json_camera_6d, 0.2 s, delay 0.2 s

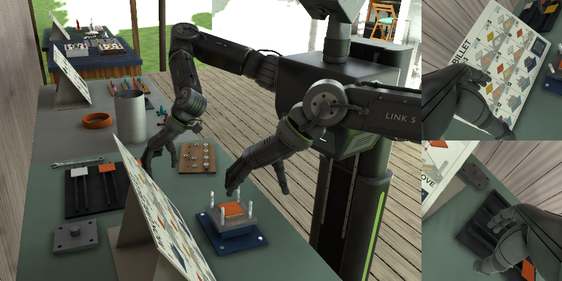R -140 74 1083, 1 91 42, -94 15 -31, 56, tips 12 5 105, 20 73 106, 6 73 106, -8 33 55, -18 32 50. L 88 87 702, 0 91 42, 99 6 -11, 81, tips 13 10 103, 18 -89 104, 3 -90 105, -11 -90 102, -24 -88 86. Base. Camera 619, 0 -91 -42
{"right": {"position": [-0.140, 0.074, 1.083], "rotation": [0.342, 0.391, -0.854, -0.940, 0.150, -0.307], "gripper": 0.056, "thumb": [0.012, 0.005, 0.105], "index": [0.020, 0.073, 0.106], "middle": [0.006, 0.073, 0.106], "ring": [-0.008, 0.033, 0.055], "little": [-0.018, 0.032, 0.050]}, "left": {"position": [0.088, 0.087, 0.702], "rotation": [0.127, -0.420, 0.899, 0.992, 0.057, -0.113], "gripper": 0.081, "thumb": [0.013, 0.010, 0.103], "index": [0.018, -0.089, 0.104], "middle": [0.003, -0.090, 0.105], "ring": [-0.011, -0.090, 0.102], "little": [-0.024, -0.088, 0.086]}, "base": [0.000, 0.000, 0.000]}

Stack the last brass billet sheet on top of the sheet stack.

{"right": {"position": [-0.219, 0.072, 1.159], "rotation": [0.329, 0.401, -0.855, -0.944, 0.141, -0.297], "gripper": 0.056, "thumb": [0.012, 0.005, 0.105], "index": [0.020, 0.074, 0.106], "middle": [0.006, 0.073, 0.106], "ring": [-0.008, 0.033, 0.056], "little": [-0.018, 0.032, 0.049]}, "left": {"position": [0.088, 0.087, 0.702], "rotation": [0.127, -0.419, 0.899, 0.992, 0.055, -0.114], "gripper": 0.081, "thumb": [0.013, 0.010, 0.103], "index": [0.018, -0.089, 0.104], "middle": [0.003, -0.090, 0.105], "ring": [-0.011, -0.090, 0.102], "little": [-0.024, -0.088, 0.086]}, "base": [0.000, 0.000, 0.000]}
